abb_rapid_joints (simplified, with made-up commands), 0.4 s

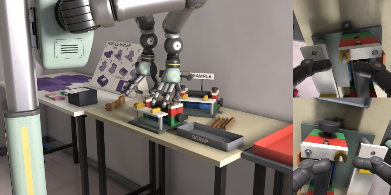R joints 102 18 -115 106 -69 8 -37, 459 -79 110, -6 -4 -100, -83 -55 7, 28, tips 0 -24 129, 23 100 132, 0 22 131, -23 103 129. L joints 115 14 -128 118 -51 12 13, 409 68 121, -8 0 -100, 99 8 -8, 28, tips 0 24 129, 23 -102 129, 0 -22 131, -23 -103 129. Torso joints 739. Base. Camera -175 -1300 485, 38 89 -25, 92 -40 -1
T_ROB_R: MoveAbsJ [102.0,18.5,-115.5,106.0,-68.8,8.3,-37.4], v10, fine, tool0;
T_ROB_R: g_MoveTo 28.1;
T_ROB_R: Set_thumb [0.0,-24.2,128.8];
T_ROB_R: Set_index [23.0,99.8,131.7];
T_ROB_R: Set_middle [0.0,21.5,130.6];
T_ROB_R: Set_ring [-23.0,102.8,128.8];
T_ROB_L: MoveAbsJ [114.7,14.2,-128.1,117.8,-50.9,11.9,12.6], v10, fine, tool0;
T_ROB_L: g_MoveTo 28.3;
T_ROB_L: Set_thumb [0.0,24.2,128.8];
T_ROB_L: Set_index [23.0,-102.4,129.2];
T_ROB_L: Set_middle [0.0,-21.8,130.6];
T_ROB_L: Set_ring [-23.0,-102.7,128.9];
Set_torso [739.1];
Set_base [0.0,0.0,0.0];

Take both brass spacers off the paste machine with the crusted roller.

T_ROB_R: MoveAbsJ [101.2,18.2,-116.0,105.6,-68.2,7.6,-37.7], v30, fine, tool0;
T_ROB_R: Set_thumb [0.0,-24.8,128.1];
T_ROB_R: Set_index [23.0,103.5,128.2];
T_ROB_R: Set_middle [0.0,22.1,130.9];
T_ROB_R: Set_ring [-23.0,103.6,129.1];
T_ROB_L: MoveAbsJ [112.4,13.6,-129.2,116.7,-50.2,9.6,11.1], v50, fine, tool0;
T_ROB_L: Set_thumb [0.0,23.9,128.7];
T_ROB_L: Set_middle [0.0,-21.7,130.7];
T_ROB_L: Set_ring [-23.0,-102.9,128.7];
Set_base [-0.1,0.0,0.0];
